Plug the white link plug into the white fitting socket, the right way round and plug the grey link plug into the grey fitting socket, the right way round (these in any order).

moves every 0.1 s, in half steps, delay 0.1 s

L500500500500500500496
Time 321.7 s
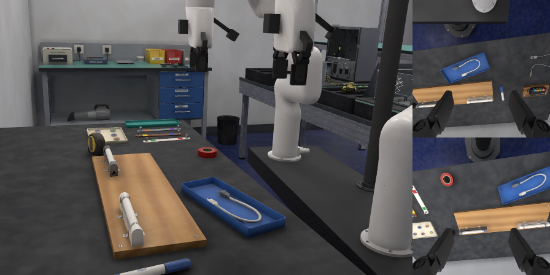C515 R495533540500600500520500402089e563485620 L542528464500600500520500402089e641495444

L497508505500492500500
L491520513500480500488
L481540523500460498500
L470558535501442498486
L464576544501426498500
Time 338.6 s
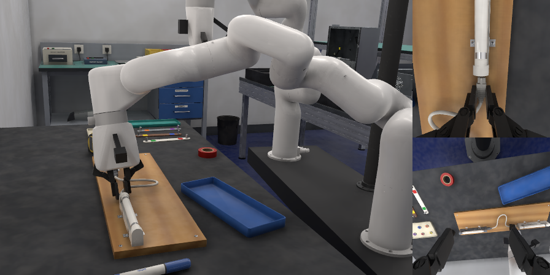C515 R495533540500600500520500402089e563485620 L453599481516596479406509467015e548526500

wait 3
L501502496
L502502491498498500500
L503502489
L504500491
L503500489
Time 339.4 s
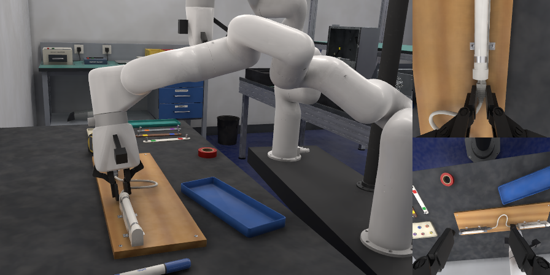C515 R495533540500600500520500402089e563485620 L453600480516596478406508466015e549525500

L505500486
L507500480500498500500
L509500471498496499500
L511500464
L514500459493494498500
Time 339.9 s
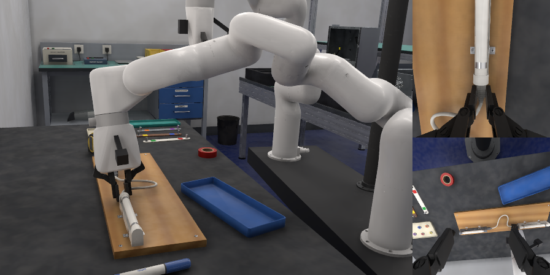C515 R495533540500600500520500402089e563485620 L454599478516597479406508466015e550524500

L514500459
hold
hold
L509500477495496497500
L505500486497496497500
L501500498499498496500
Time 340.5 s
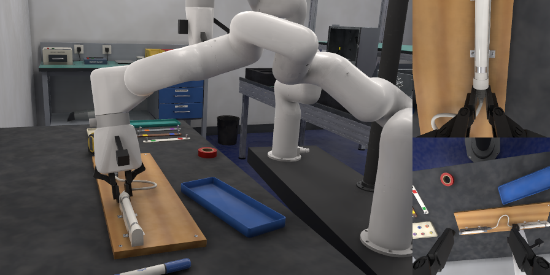C515 R495533540500600500520500402089e563485620 L455599477515596478406507466015e550523500

L497500505
L498500507
L498500507500500500500
hold
hold
L498500507500502502510
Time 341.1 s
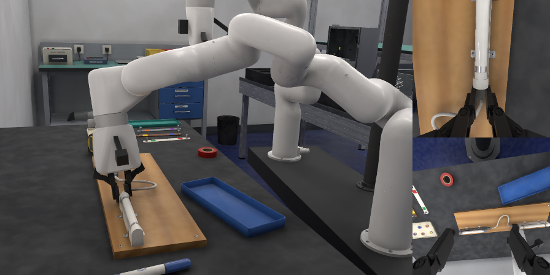C515 R495533540500600500520500402089e563485620 L454600477517596478407509465015e549524500

L498500509500502502509
hold
hold
L500498498500500500503
L500488498
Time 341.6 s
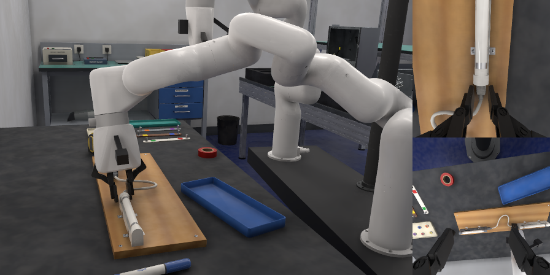C515 R495533540500600500520500402089e563485620 L454599478516596478406508466024e549524500

L500474500500500500508
L500452500
L500436500500500500511
L500428498
L500430498
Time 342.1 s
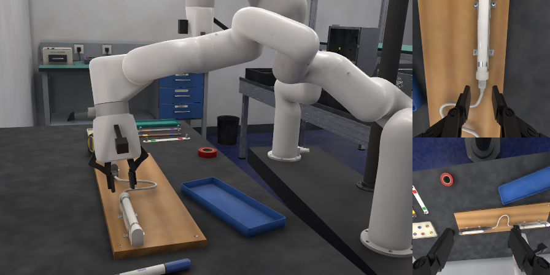C515 R495533540500600500520500402089e563485620 L454591478516596478406508466043e550522499

L500448502
L500464502
L500484502
hold
hold
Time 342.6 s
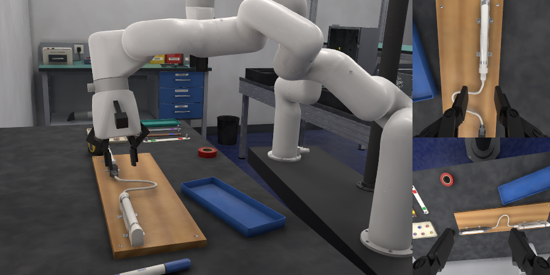C515 R495533540500600500520500402089e563485620 L454580478516596478406508466045e550520496

L500502500
hold
hold
hold
hold
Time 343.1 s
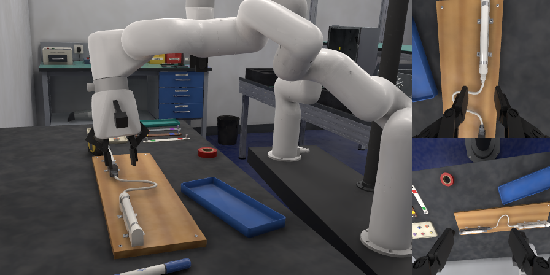C515 R495533540500600500520500402089e563485620 L454580478516596478406508466045e550520496

hold
hold
hold
hold
hold
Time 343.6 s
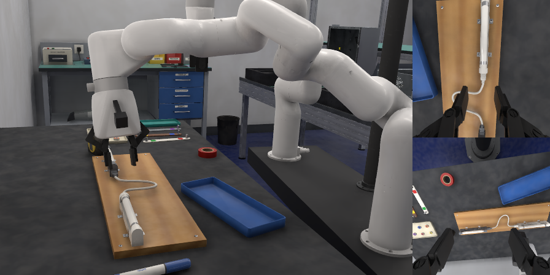C515 R495533540500600500520500402089e563485620 L454580478516596478406508466045e550520496

done
